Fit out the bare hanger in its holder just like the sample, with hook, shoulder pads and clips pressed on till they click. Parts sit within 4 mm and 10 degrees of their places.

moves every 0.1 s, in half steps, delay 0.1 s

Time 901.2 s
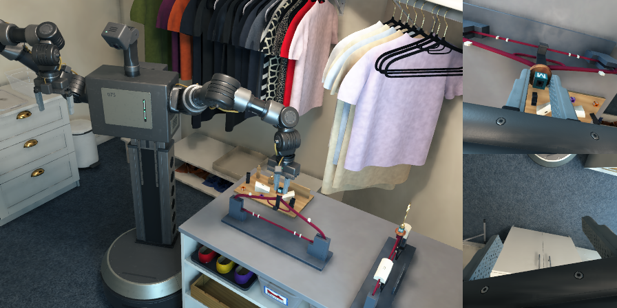C530 R344662599500600500599500483110e287598625 L558716560500600501418500557027e500622568

L500468500500498500500
L501452507500490500500
L502444521498478499500
L504446546500468500500e499450532
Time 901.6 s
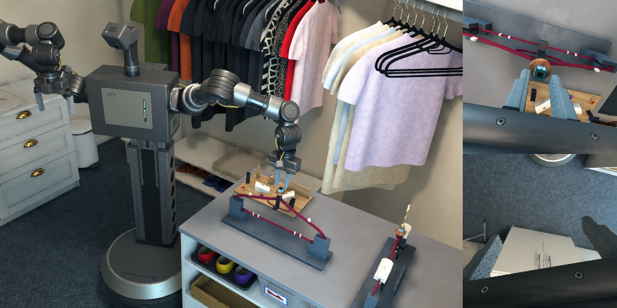C530 R344662599500600500599500483110e287598625 L558708562500600501414500551027e499617571

L505454570500460500500
L508468598500452500500
L509482616500448500495
L511500626500444500500
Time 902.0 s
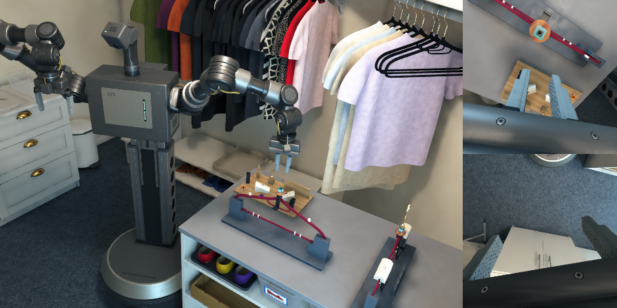C530 R344662599500600500599500483110e287598625 L560701579500600500403500522027e500609578

L511518626502446501500
L510534623502446501500e548502526
L511544621502446501500e557508530
L510550619501448498500
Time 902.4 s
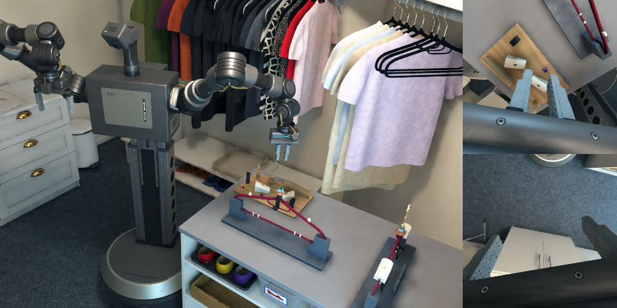C530 R344662599500600500599500483110e287598625 L562707604500600500401500484022e509608584

L506554617501448498500
L504558614501448498500
L504562612502448501500
L503564611502448501500
